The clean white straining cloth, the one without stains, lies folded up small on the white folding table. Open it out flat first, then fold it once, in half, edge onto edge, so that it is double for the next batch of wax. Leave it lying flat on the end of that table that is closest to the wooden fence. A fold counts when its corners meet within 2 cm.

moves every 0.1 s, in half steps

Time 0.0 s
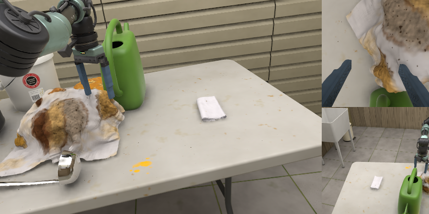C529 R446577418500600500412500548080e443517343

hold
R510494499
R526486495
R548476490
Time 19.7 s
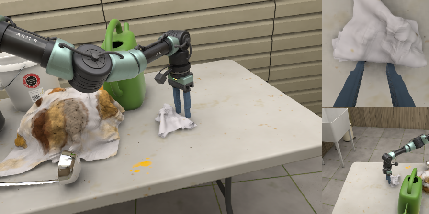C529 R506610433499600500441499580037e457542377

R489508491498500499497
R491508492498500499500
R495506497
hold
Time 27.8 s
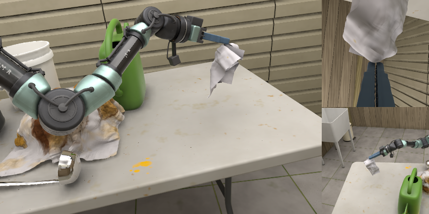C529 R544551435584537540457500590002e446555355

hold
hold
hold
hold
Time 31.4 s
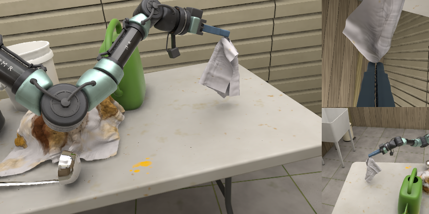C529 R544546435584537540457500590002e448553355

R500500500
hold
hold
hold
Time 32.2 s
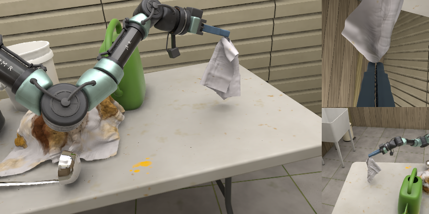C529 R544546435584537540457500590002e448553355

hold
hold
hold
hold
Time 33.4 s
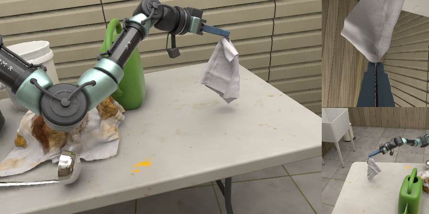C529 R544546435584537540457500590002e448553355

hold
hold
hold
hold
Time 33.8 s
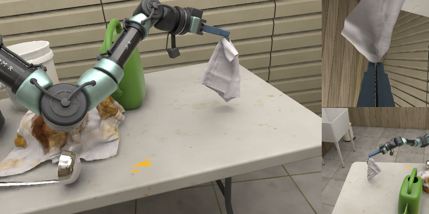C529 R544546435584537540457500590002e448553355

hold
hold
hold
hold
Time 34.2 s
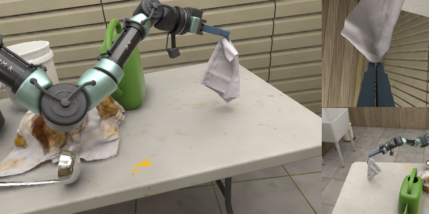C529 R544546435584537540457500590002e448553355

hold
hold
hold
R495514490500500504500
R489530479498498508500
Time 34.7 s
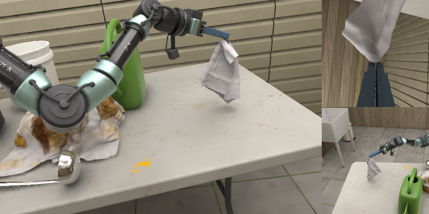C529 R543548433583539540457499590002e448553354

R484542472495498509500
R482548468494498510500
R480552464494498513500
R480552464494496513500
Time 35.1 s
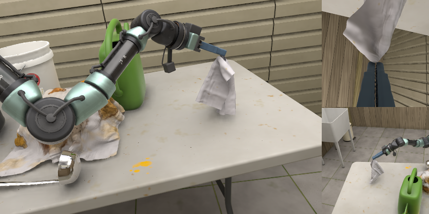C529 R539559426578548540455500589002e443556350

R477554465494496513500e469520486
R476552467493498512500e468520490
R472550469493498512500e468518490
R470550468494498513500
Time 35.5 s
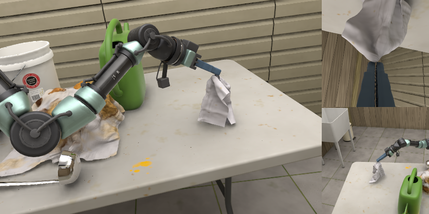C529 R533570419573556539453500588002e436561347

R469550470494498513500
R468550471493498512500
R467548470493498512500
R467548470493498512500
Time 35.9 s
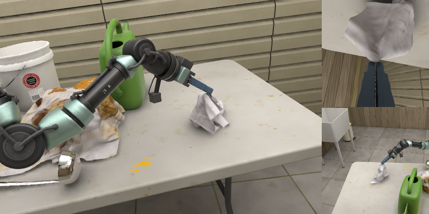C529 R526581412567565537452500588002e428564345

R467546470493498512500
R464544471493498512500e462516505
R464540471494498510500
R464538471495496509500
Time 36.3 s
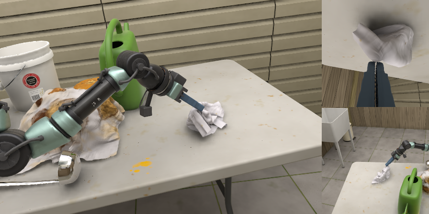C529 R518590406561571535450500587002e419568346

R462536470495496509500
R461534472494498510500
R465528476497498510500
R474522482498498508500
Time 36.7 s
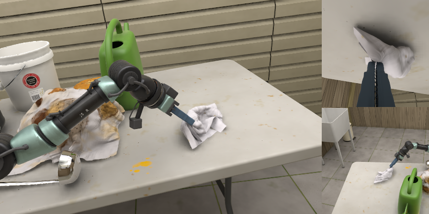C529 R510597400556576534448499586001e411570346

R484514488
hold
hold
hold
hold
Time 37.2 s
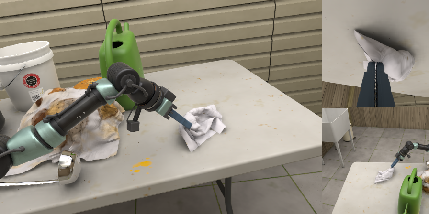C529 R509598399554577534448499585001e409571346

R496510495
R492520490
R493522489
R492520490500500500516
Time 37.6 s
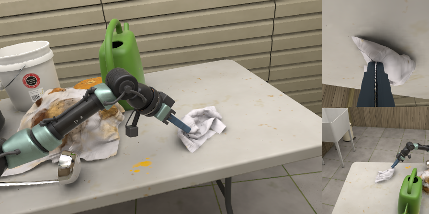C529 R508601397555577534448499585001e407571345

R493514496e489502498
hold
hold
R500500500500500500517
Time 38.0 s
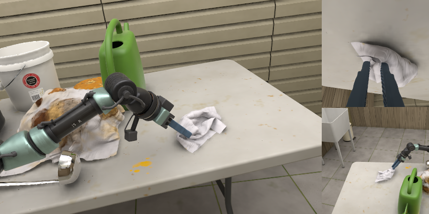C529 R507603397555577534448499585017e405571344

hold
hold
hold
R500496500500500500507
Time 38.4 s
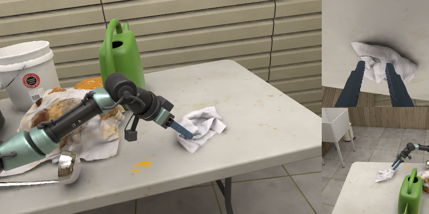C529 R507603397555577534448499585034e405571344

R499484497497500505500
R498472499494500510513
R499466502492500514500e548490499
R503464507491500515500e572474471
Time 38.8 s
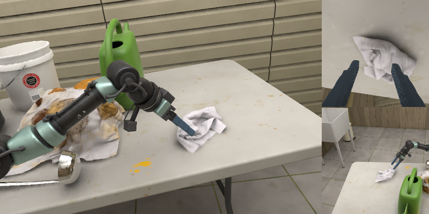C529 R507598397549581531448499586054e411570346

R509462512489500519510
R516464524486500522500
R522466537485498524509
R526466542485498524500
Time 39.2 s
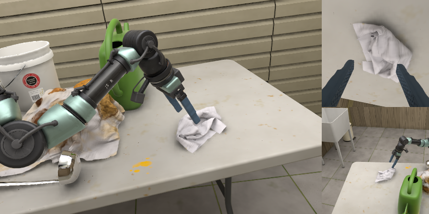C529 R510590401535591522448499586074e434559342

R524468541486500522506
R520474533489500519500
R513482524492500514500
R506490513496500507500
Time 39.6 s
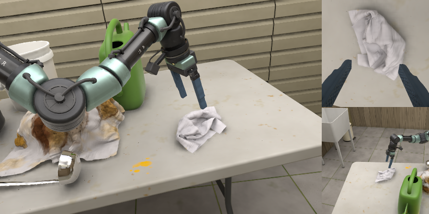C529 R514584409521597513449500586080e452547348

R502498504
hold
hold
R504520500498498503486
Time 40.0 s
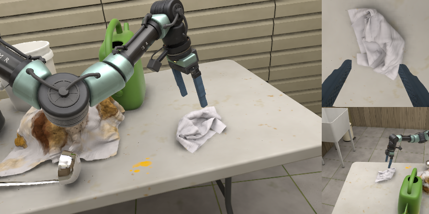C529 R515584409520597513448499586080e453546349

R507540500497498505466
R512554500496500507500
R513562498495502509469
R513564498495500509500
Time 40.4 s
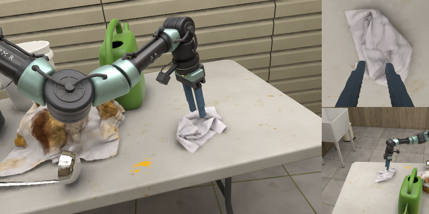C529 R517597409514599509448499586032e454546352

R510564499496500507496
R505556499e496510518
R501544498e492514514
R500536500
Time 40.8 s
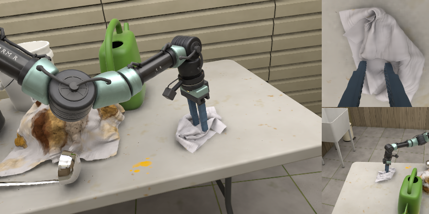C529 R518608409511599508448499586030e453547356

R501532498
R507518492498508499500
R516504486498516499500
R522504476500522500500
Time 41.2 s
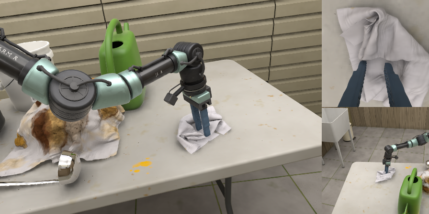C529 R521611407513599506455500589030e453548357

R527504472502526501500
R528504470502530501500
R525504471499530502500
R526504469499530502500
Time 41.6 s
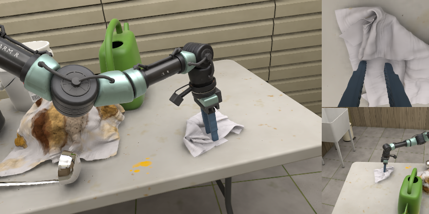C529 R526611400513599503475500597030e455546357

R528504470500530500500
R523504474500526500500
R517502480500520500500
R511488486501514498500
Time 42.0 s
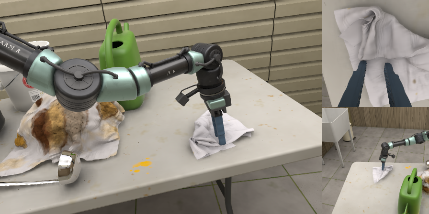C529 R531611396514599501492500600030e457543358

R509470494500512496500
R513456498499516490497
R521452501498522487495
R527462502498526487500e502498508
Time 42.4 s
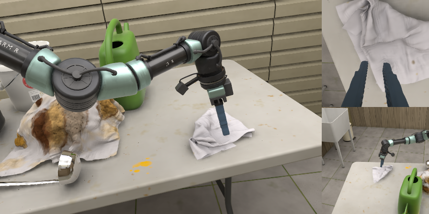C529 R534602395521598498506500600025e457542356

R529474506499526486497e507498516
R530482504499526486500
R532482505497526486500
R528484503497524489500
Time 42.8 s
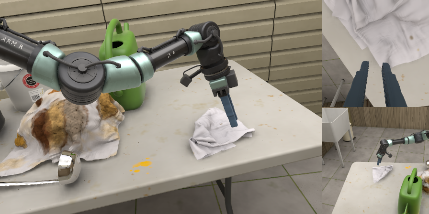C529 R541597396530595492526500597022e459541359

R520488503499518490500
R511494502499510495500
R503498502499504497497
R500500500500500500497
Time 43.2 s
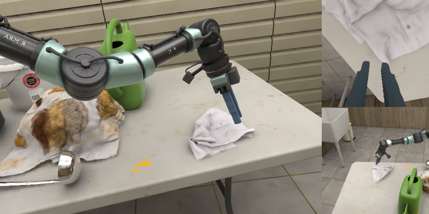C529 R543596396533594489532500595019e460539362

hold
hold
hold
R484504511502502504511
R466510526505506510530
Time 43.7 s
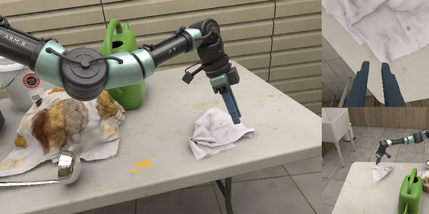C529 R542596397531594490532500595027e459540361

R447516541506510518500
R438522549506510520513
R445530541507508519500
R463538527506506513500
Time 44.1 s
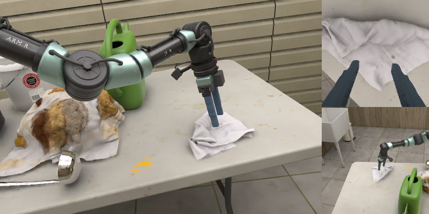C529 R530601406518598493539500592054e458542365

R479538515502504508500
R489536507501500505500
R492532505
R493528503502502501500
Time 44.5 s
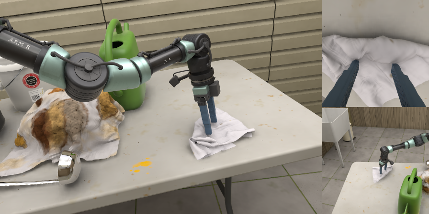C529 R526609409513599494540500592054e457543368

R495518501502510501500
R495506501500520500500
R491504499500528500500
R490504501500534500500
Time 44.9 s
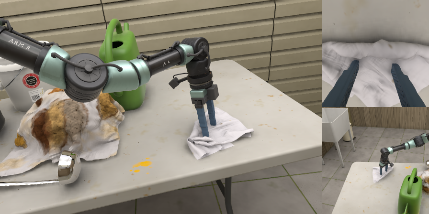C529 R525611409512599493552500585054e457544369

R490504501502536501500
R488504500502536501500
R488504500500536500500
R487504502500536500500
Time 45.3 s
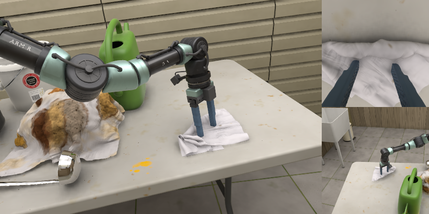C529 R523611409510599490573499569054e456544370

R488504500500536500500
R488504500500534500500e503498502
R490504501500530500500e505494499
R493500500500526500500e504494498
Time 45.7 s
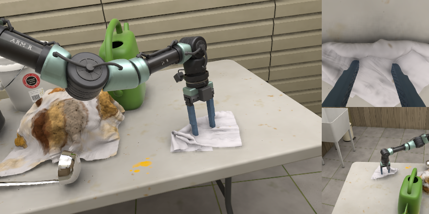C529 R521611409507599488587500549054e457544371

R496484500
R502466492500506500490
R514450473
R526444453500500500476
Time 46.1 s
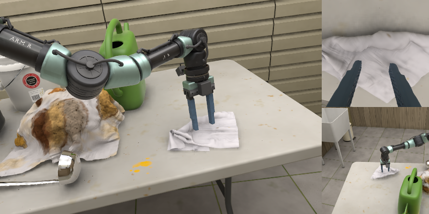C529 R522605407506599487591500542044e458542368

R535450439
R539460432500500500492
R533472443
R522480460
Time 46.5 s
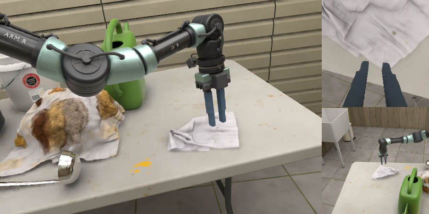C529 R529595393506599488591499542022e461537362

R512490479
hold
R500500500
R500500500
R503502499500498500500
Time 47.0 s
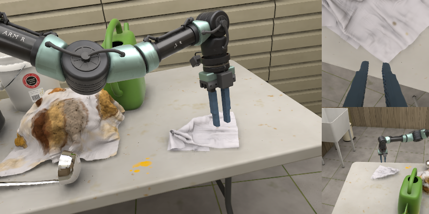C529 R531594391506599488591499542022e462536361

R510514499498492499500
R518528497495482497497
R525538497493476496500
R531544495493472496500
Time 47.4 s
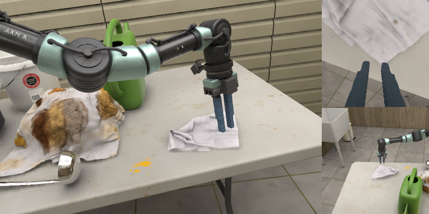C529 R534600390509599486585500553019e462535363

R528548496494472494500
R523548497494478494500
R513540498495488497500
R505528499498496499500
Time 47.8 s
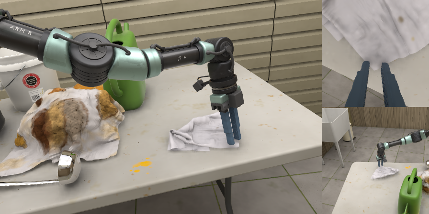C529 R539609389515597483575500566019e463535368

R501514498
R500504500
hold
R500502500500500500493
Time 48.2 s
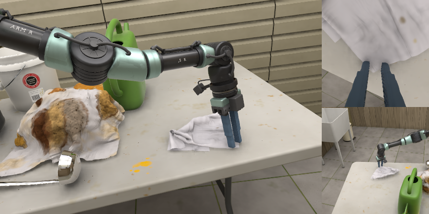C529 R539611389515597483575500566019e463535369

hold
hold
hold
R499502502500500500495
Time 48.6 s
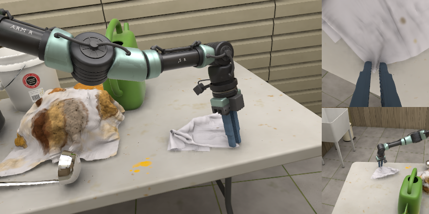C529 R539611389515597483575500566012e463535369

hold
R498502499500500500503
hold
hold
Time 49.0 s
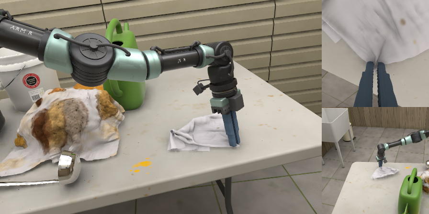C529 R539611389515597483575500566006e463535368

hold
R500502500500500500495
hold
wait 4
R499498502
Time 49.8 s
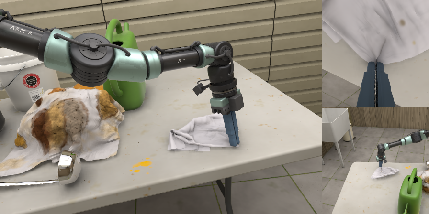C529 R539611389515597483575500566002e463535368

R497490505502500501500
R498480508
R498476508502500501500
R497482505501500503500
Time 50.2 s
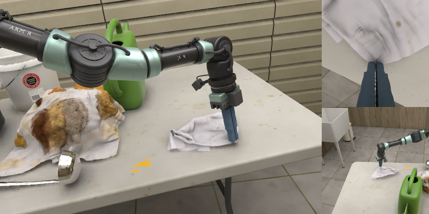C529 R538608391515598484575499566002e463535367

hold
R499498502
hold
hold
hold
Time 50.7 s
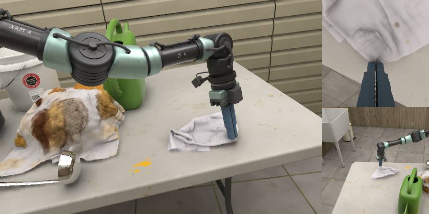C529 R538606391514598484575500566002e463534367

R495484511502502501500
R487464525503504502500
R479444539507508504500e502498501
R473432549508510507500
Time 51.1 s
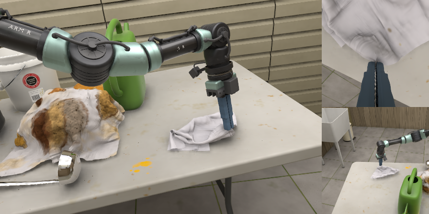C529 R536599396512598487577499564002e463534366

R466432559508510507500
R463438564508510507500
R460448569508510507500
R459454576508510507500
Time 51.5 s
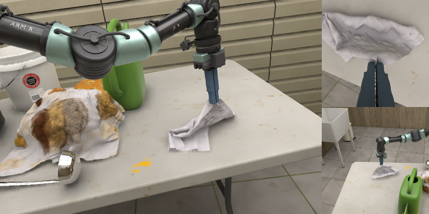C529 R528586410506599492582500558002e464532370

R457466579509510505500
R455480582507512504500
R457508579502512501500
R459534576497510498500
